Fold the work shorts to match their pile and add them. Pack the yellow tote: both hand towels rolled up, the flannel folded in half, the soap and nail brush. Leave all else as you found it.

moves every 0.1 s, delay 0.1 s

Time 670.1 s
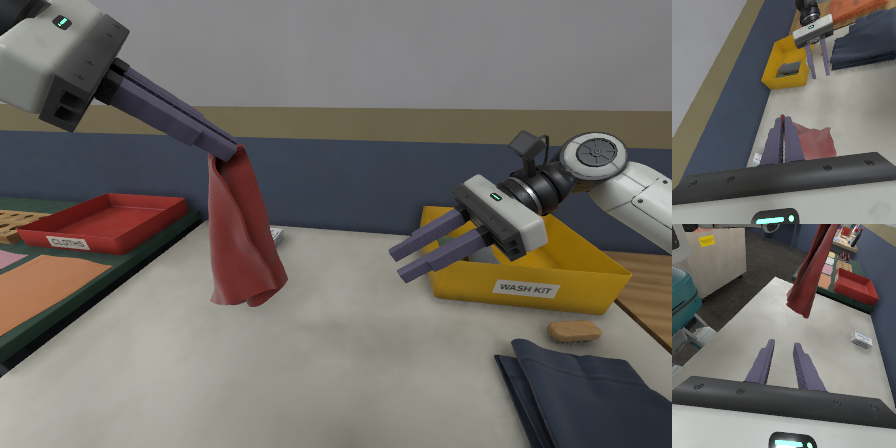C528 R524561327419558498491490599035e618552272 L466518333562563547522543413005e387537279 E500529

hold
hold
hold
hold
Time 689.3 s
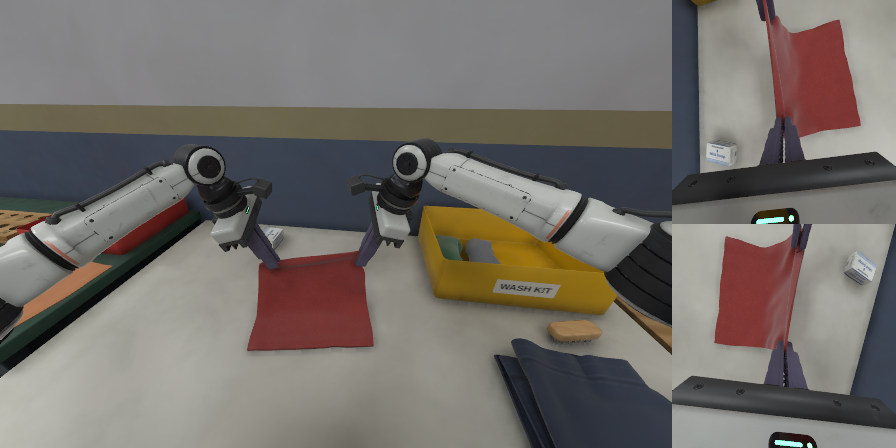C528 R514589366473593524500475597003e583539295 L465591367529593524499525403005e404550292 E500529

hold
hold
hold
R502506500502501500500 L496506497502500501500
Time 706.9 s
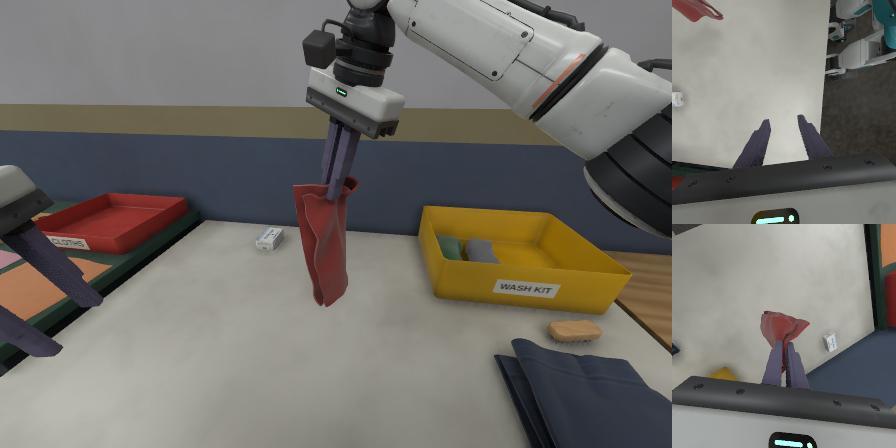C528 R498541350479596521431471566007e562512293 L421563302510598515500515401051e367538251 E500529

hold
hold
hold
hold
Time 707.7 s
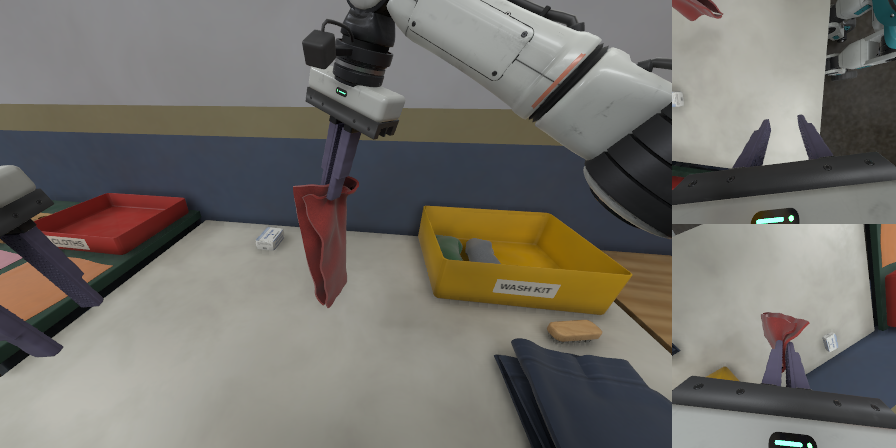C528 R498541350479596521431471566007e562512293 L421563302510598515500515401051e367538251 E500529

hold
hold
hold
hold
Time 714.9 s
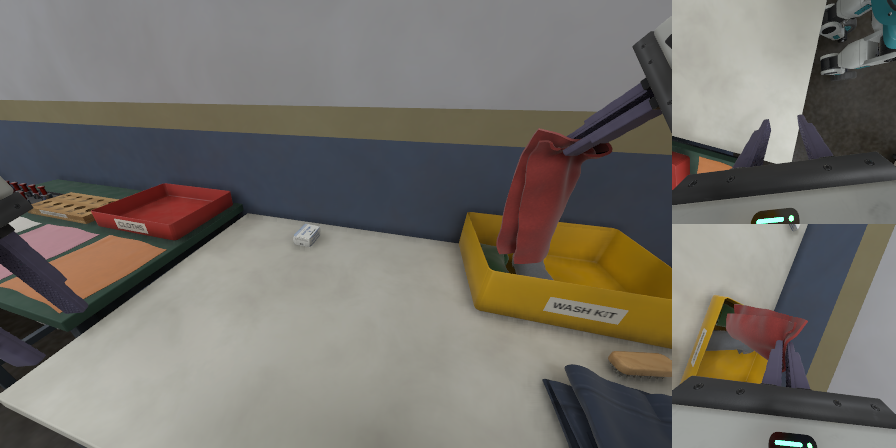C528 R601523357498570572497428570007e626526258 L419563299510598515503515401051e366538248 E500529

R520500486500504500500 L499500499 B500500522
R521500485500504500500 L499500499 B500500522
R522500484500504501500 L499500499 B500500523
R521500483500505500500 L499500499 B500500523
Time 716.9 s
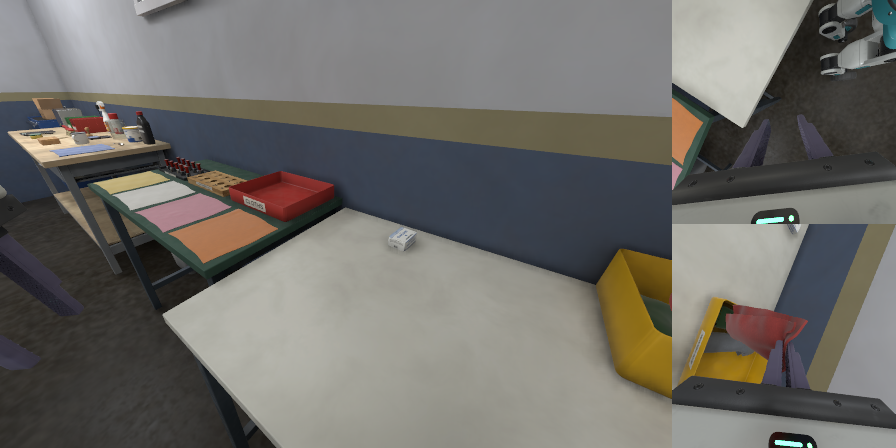C528 R645523314522570568521428566007e637538225 L418563299510598515504515401051e366539247 E500529

R515500479500504500500 B500500520
R514500479500504500500 L501500501 B500500519
R513499479500504500500 L501500501 B500500518
R512500480500504500500 L501500501 B500500517
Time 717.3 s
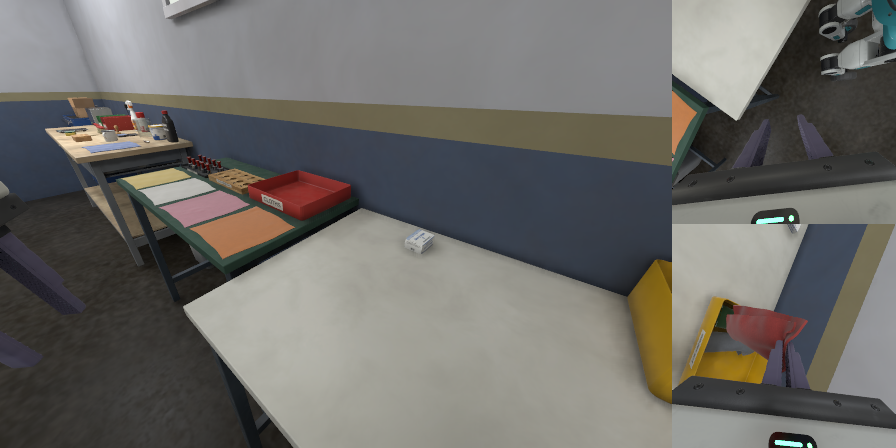C528 R652523304526570567526428565007e637540220 L418563299510598516503515401051e366538248 E500529

R512500481500504500500 L501501501500501500500 B500500516
R511500481500504500500 L501500501 B500500515
R510500483500504500500 L502500501 B500500514
R509500484500503500500 L502500502 B500500512
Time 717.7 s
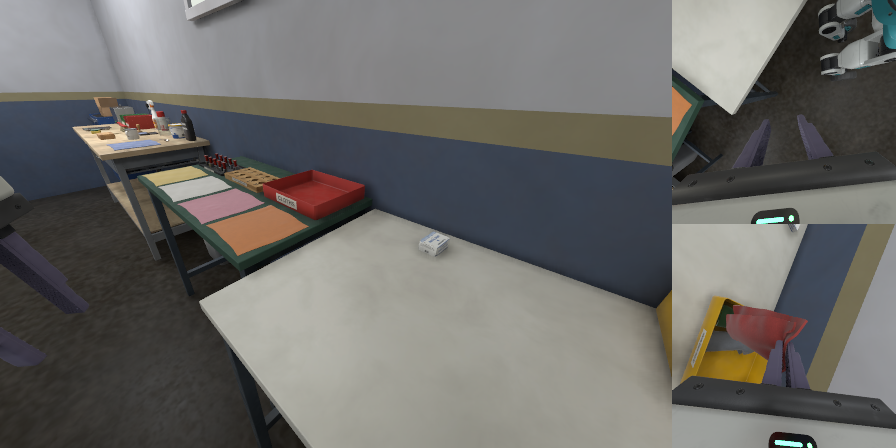C528 R656523296530570565529428563007e637542217 L419563300510598515503515401051e366538248 E500529

R508500485500503500500 L502500502500501500500 B500500511
R508500486500503500500 B500500510
R506500487500502500500e499505497 L501500501 B500500509
R505500489500502500500e500504499 L502500502e501497502 B500500508
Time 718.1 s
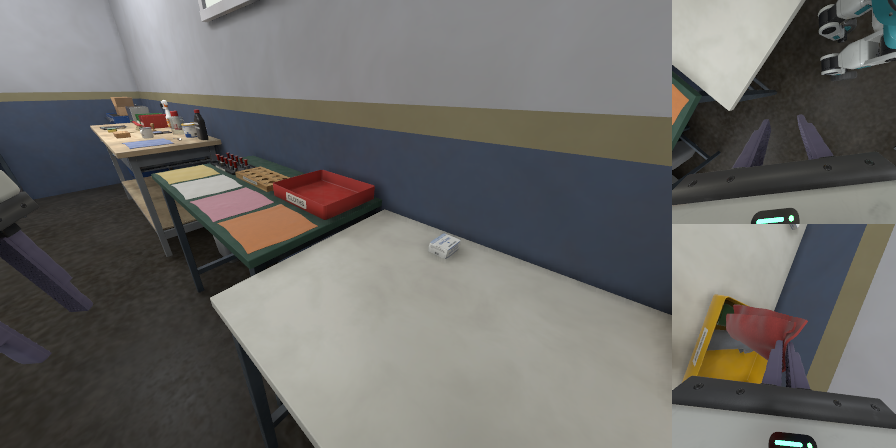C528 R660523290533570564532428562007e637544214 L420563300510598515502515401051e366538249 E500529

R505500491500502500500 L502500502 B500500506
R505500492500502500500 L502500502500501500500 B500500505
R504500492 L502500502 B500500503
R503500494500501500500 L502500502 B500500502
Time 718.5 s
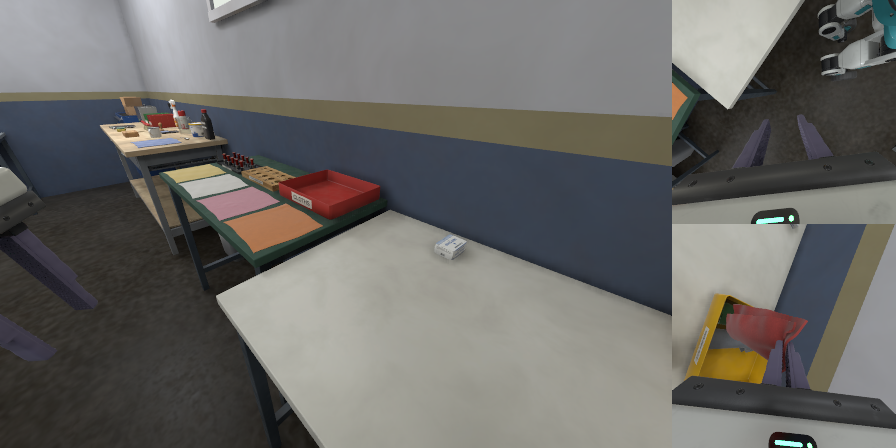C528 R662523286534570563533428561007e637545213 L420563301510598515501515401051e366538249 E500529

R502500495 L502500502500501500500
R501499497 L502500501
R501499497500501500500 L502500501
hold
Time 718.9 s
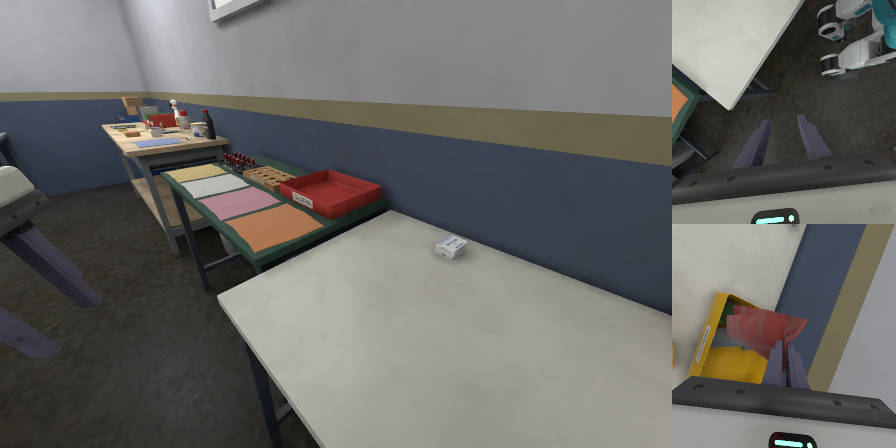C528 R663523284535570563534428561007e637545213 L421563302510598515500515401051e367538250 E500529

hold
hold
hold
E494500
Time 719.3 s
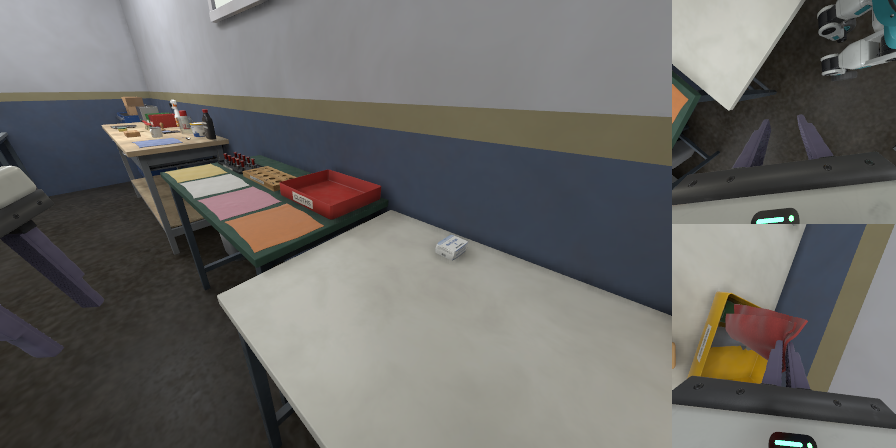C528 R663523283535570562534429561007e637545213 L422563302510598515500515401051e367538251 E500529

E475500
E445500
E412500
E383500
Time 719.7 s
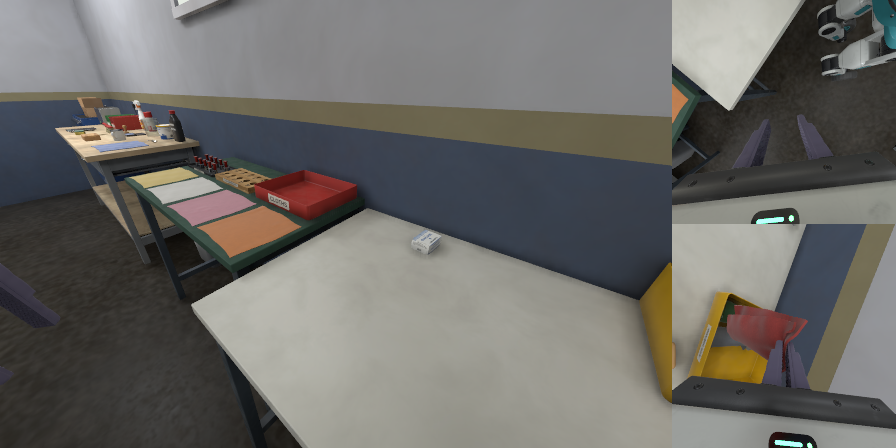C528 R654523305526570566526429565007e637545232 L412563290508598516513515402051e365538232 E492529

E364500
E355500
E360500
E376500
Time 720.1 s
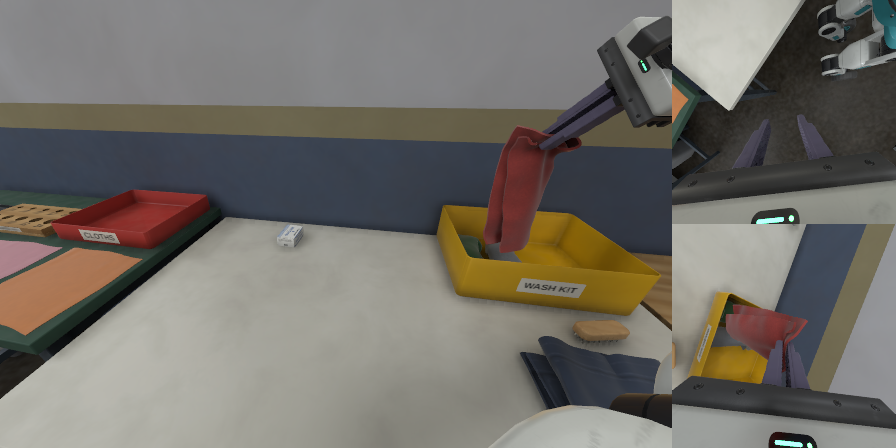C528 R586523377486570570486429569007e612545307 L392563232498598518565515425051e384538158 E459529

E402500
E437500
hold
hold
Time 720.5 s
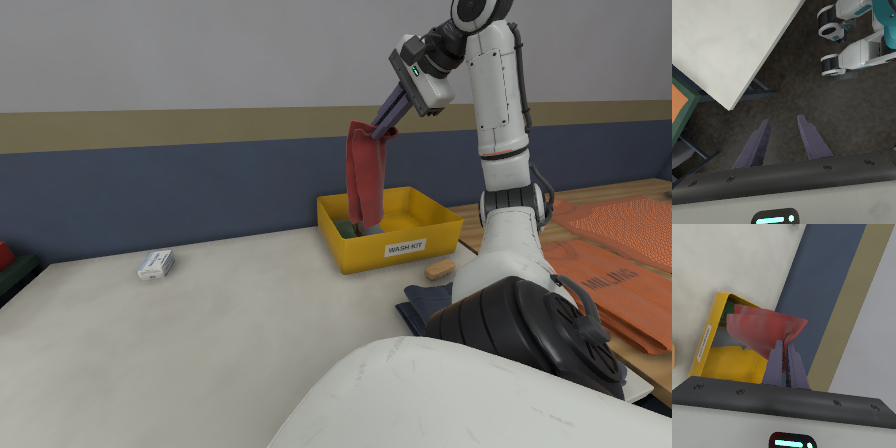C528 R519523399459570558460429557007e571545345 L398563189491598516589515457051e421538118 E436529

hold
hold
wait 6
R507500512501502501500
R514501524503504502500
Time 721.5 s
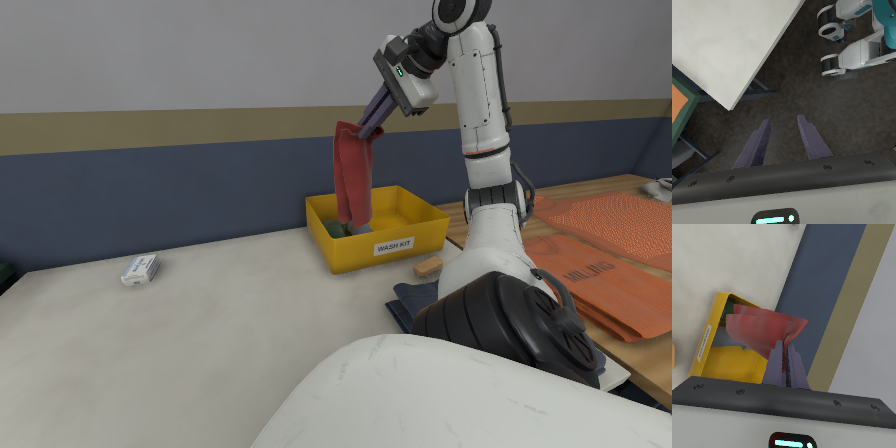C528 R515523399458570557458429556007e568545347 L399563186490598515590515460051e424538116 E434529

R517502529504504502500
R517501528504504502500
R517501528504505502500
R517501529504505502500
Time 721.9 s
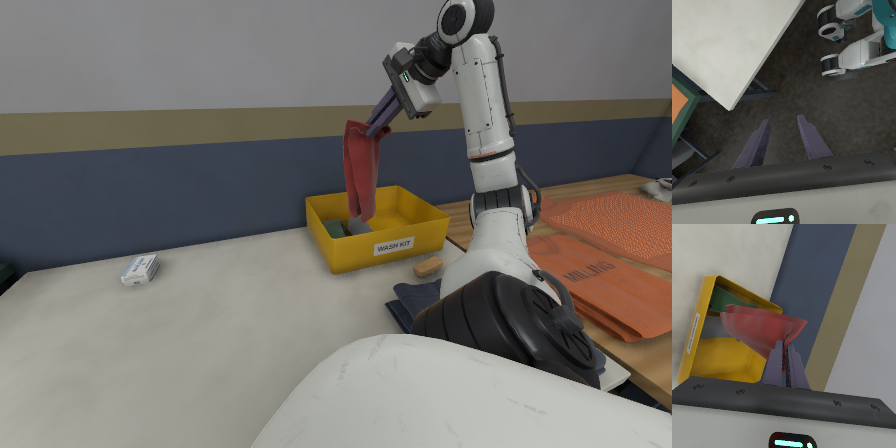C528 R521524410459566563463425555007e571547345 L399563187490598515590515459051e424538116 E434529

R517501529503505502500
R517501528504505502500
R516501528504505502500e500502500
R516501528504505502500e499501501
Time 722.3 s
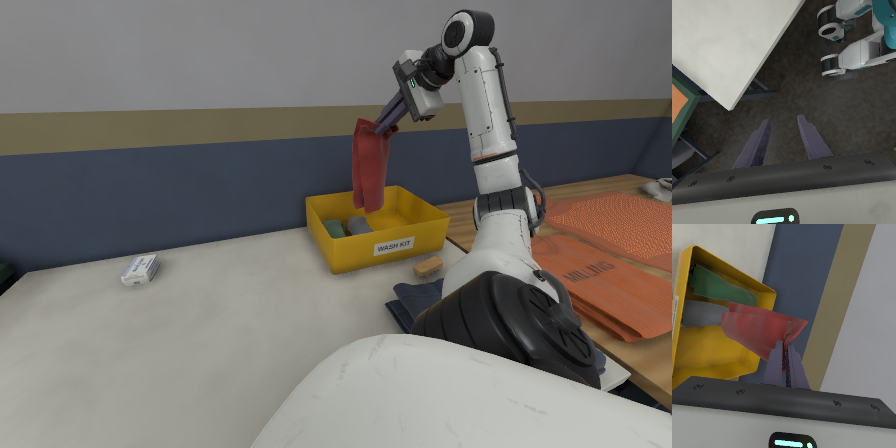C528 R529524423462562568469422554007e572548344 L399563186491598515590515460051e424538116 E434529

R516500528504504502500e499500501
R517501528504505502500
R517500528504505502500
R516500528504505502500
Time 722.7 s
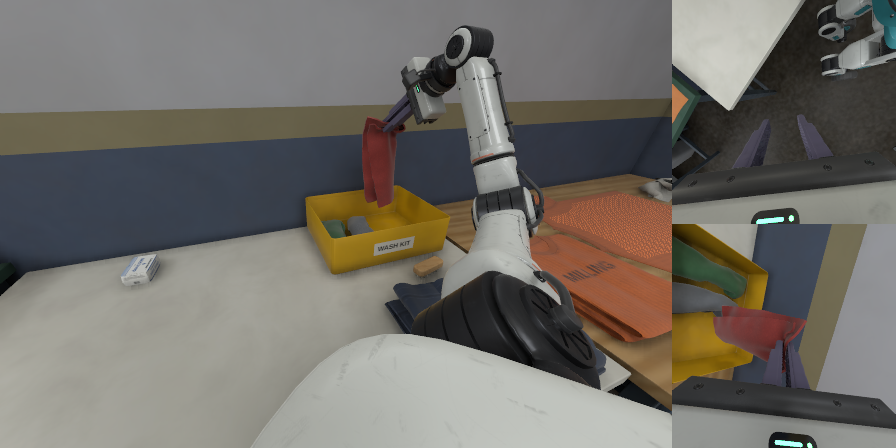C528 R536525435465558574475418552007e572548344 L399563186490598515590515460051e424538116 E434529

R517501528504505502500
R517501527504505502500
R517501527504505502500
R515502527504504501500
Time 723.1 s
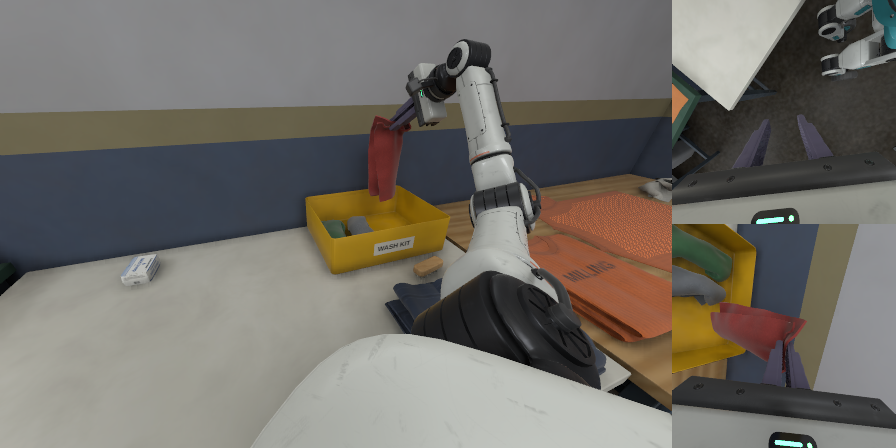C528 R544525447468553579480415549007e570546345 L399563186490598515590515460051e424538116 E434529

R509507520502503501500
R503513512500502500500
R500517509499501499500
R499518509499500500500
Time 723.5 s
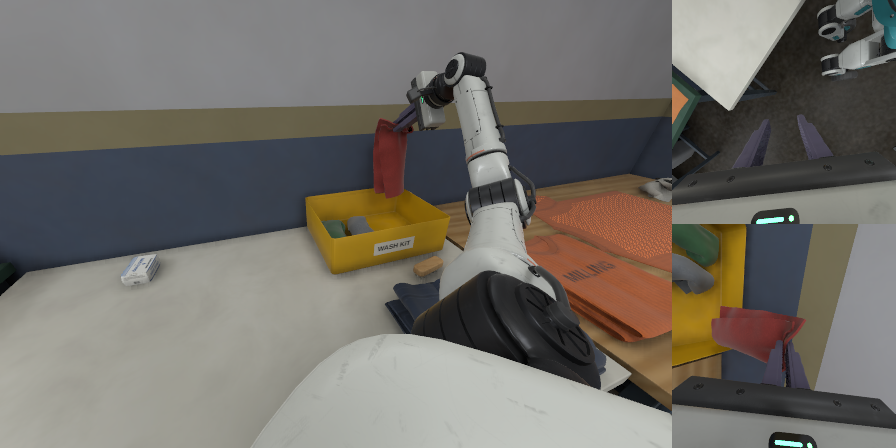C528 R548529456471551581483414548007e569545346 L399563186490598515590515459051e424538116 E434529

R499518509498500500500
R499518508
R498517508499500499500
R500518508498500499500
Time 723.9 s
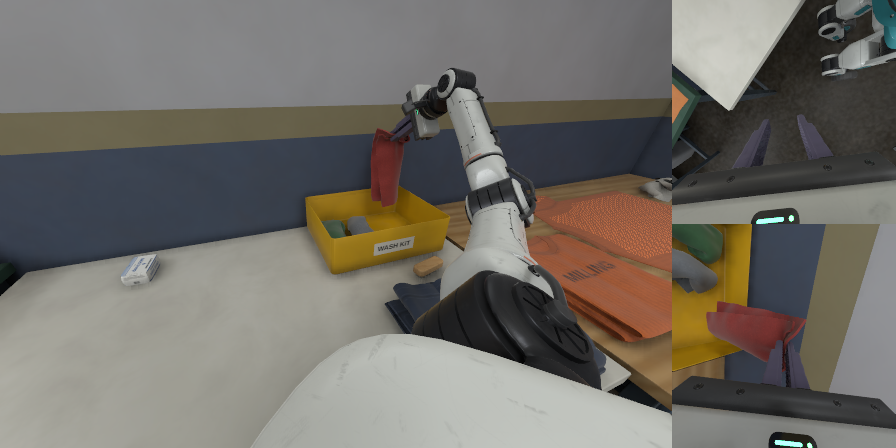C528 R547537460472553580482415550007e570546346 L399563186490598515590515460051e424538116 E434529

R499517509
R499517509498500500500
R499518508
R499518508498500499500
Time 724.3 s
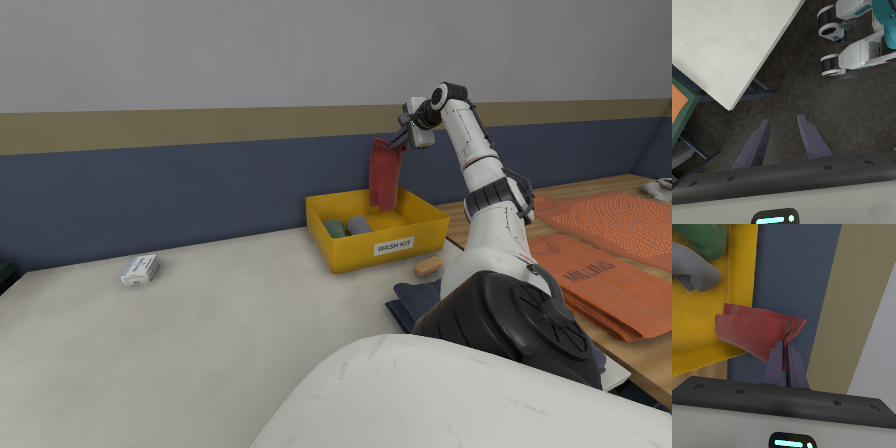C528 R547544464472556578482417552007e569545346 L399563186490598515590515460051e424538116 E434529

R500518508
R498516508499500500500
R500510505499500500500
hold
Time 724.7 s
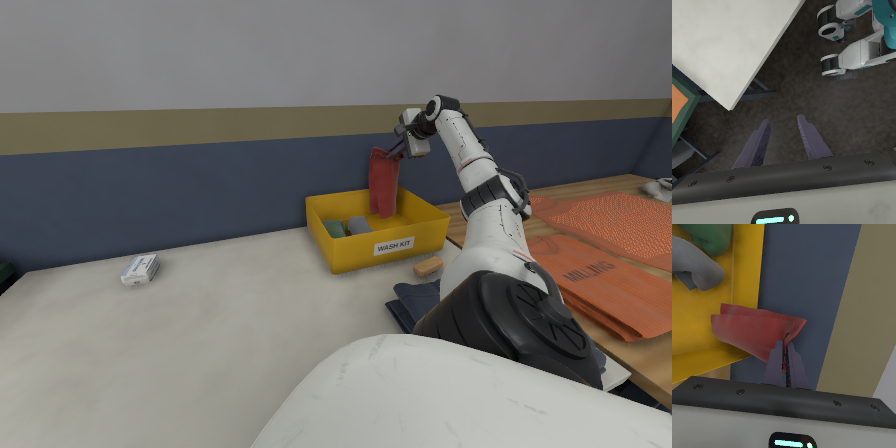C528 R547552467473557577481418554007e568545347 L399563186490598515590515459051e424538116 E434529

hold
hold
hold
hold
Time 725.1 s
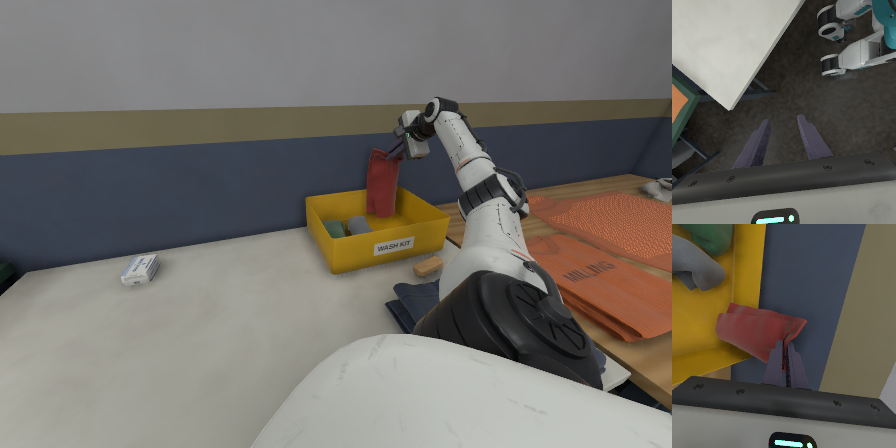C528 R547553468472558577481418555007e567545347 L399563186490598515590515460051e424538116 E434529

hold
hold
hold
hold
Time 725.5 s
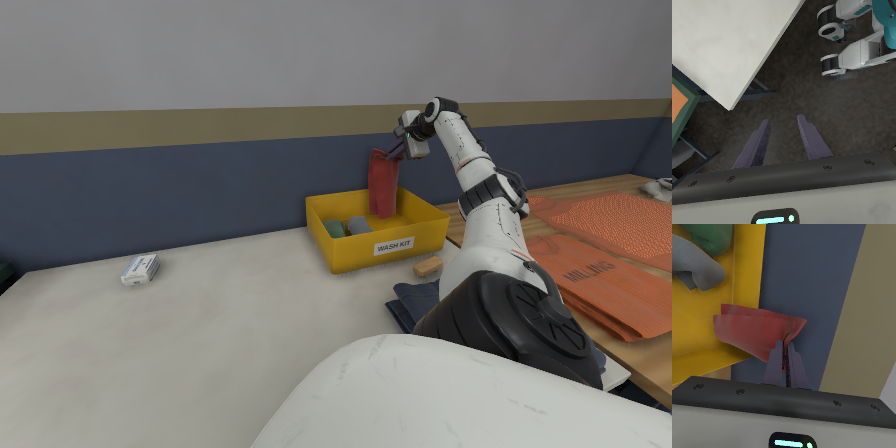C528 R547553468473558577481418555007e567545347 L399563186490598515590515460051e424538116 E434529

hold
hold
hold
hold
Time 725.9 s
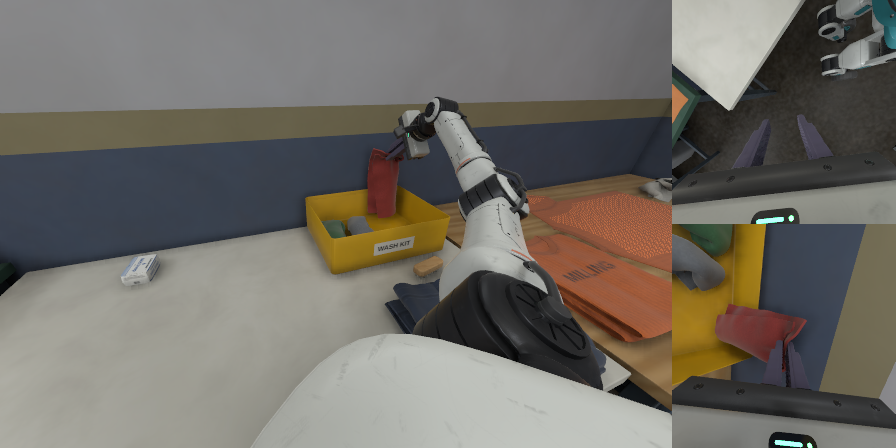C528 R547553468473558577481418555007e567545347 L399563186490598515590515459051e424538116 E434529

hold
hold
hold
hold
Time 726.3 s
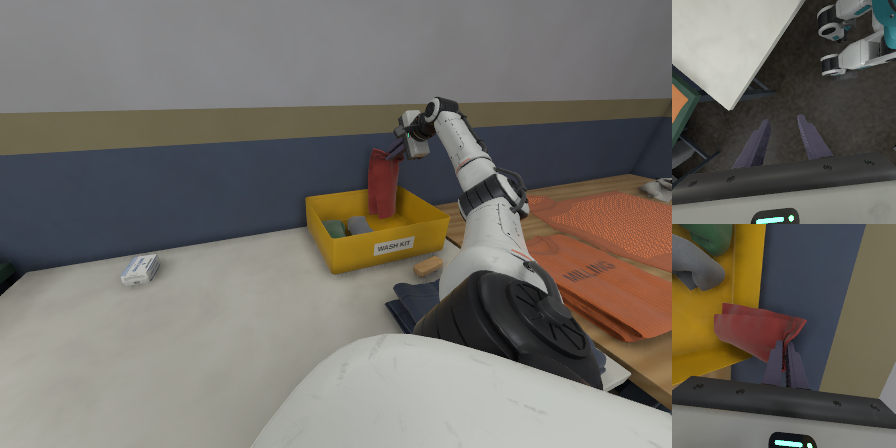C528 R547553468473558577481418555007e567545347 L399563186490598515590515459051e424538116 E434529

hold
hold
hold
hold
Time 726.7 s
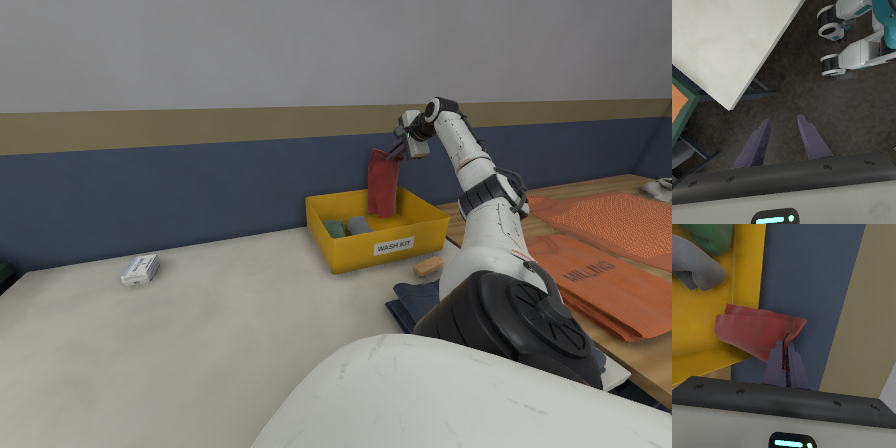C528 R547553468473558577481418555007e567545347 L399563186490598515590515459051e424538116 E434529

hold
hold
hold
hold
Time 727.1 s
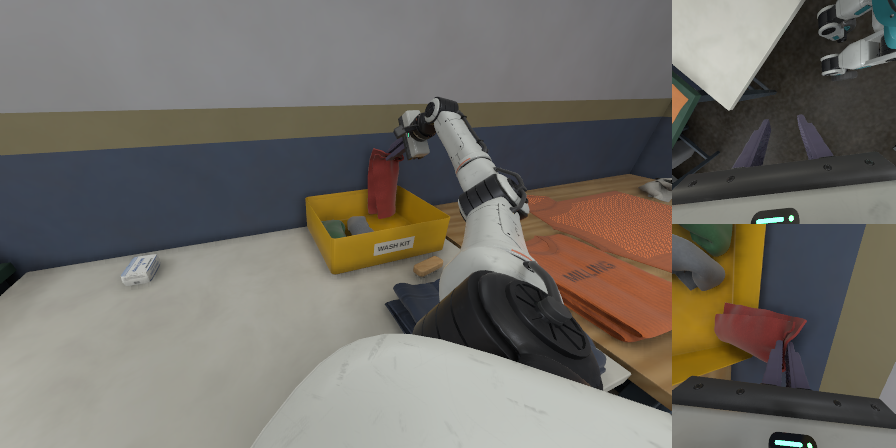C528 R547553468473558577481418555007e567545347 L399563186490598515590515460051e424538116 E434529

R501506497498500499500
R501511495497500499500
R502513494497500499500e505507497 Le499500500
R502514493497500499500
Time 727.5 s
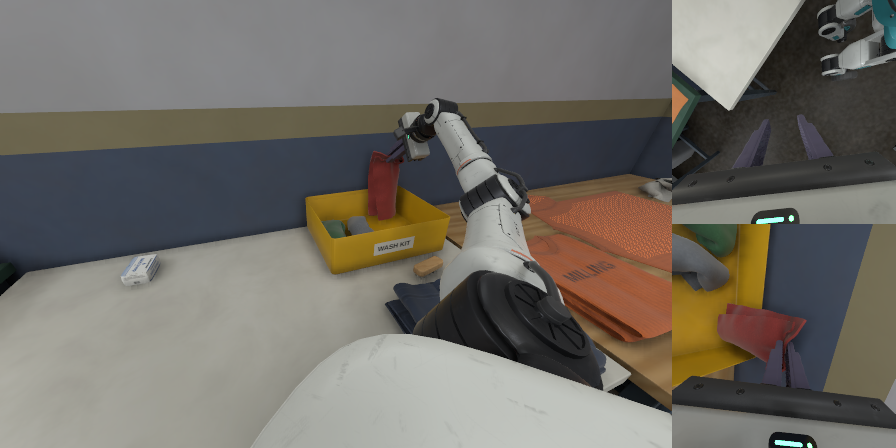C528 R547555467473560575480420556007e568545347 L399563186490598515590515460051e424538116 E434529

R503514493497500499500
R503514492496500499500
R504514489494500498500
R506515485492500497500
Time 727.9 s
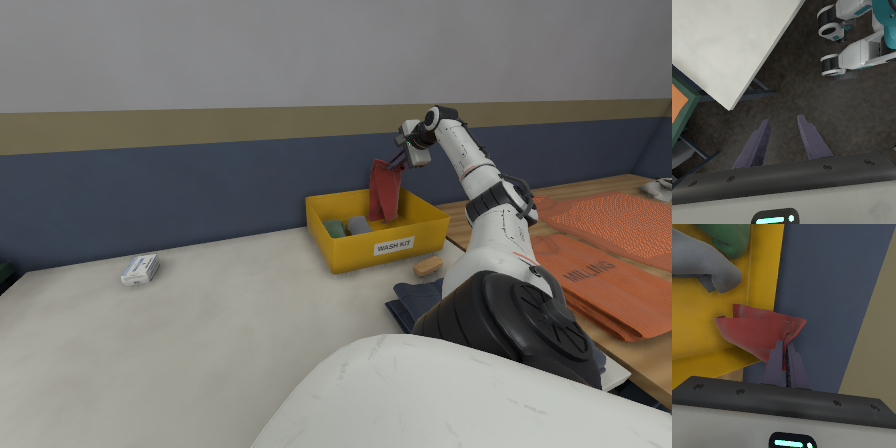C528 R548561464474564573479423560007e570547345 L399563186490598515590515460051e424538116 E434529

R507516482490500497500
R506516481490500497500
R506516481490500496500
R507516482490500496500
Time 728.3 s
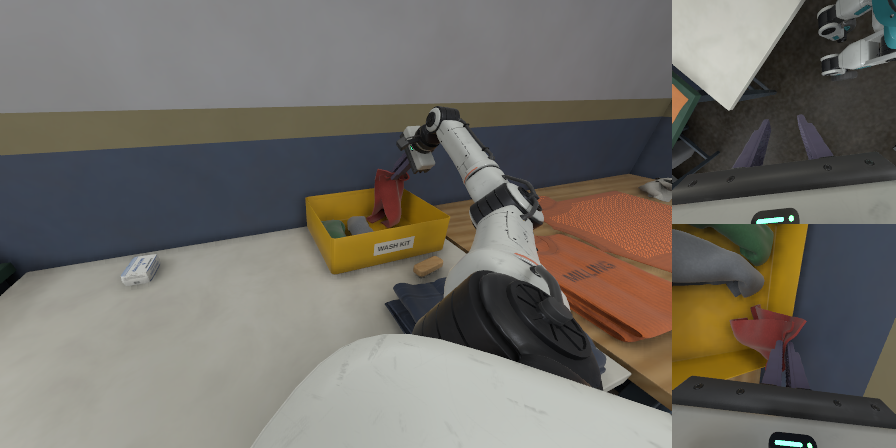C528 R551568456477573564476432569007e572548344 L399563186490598515590515460051e424538116 E434529

R507516482490500497500
R507516481490500497500
R506516481490500496500
R505515483491500496500
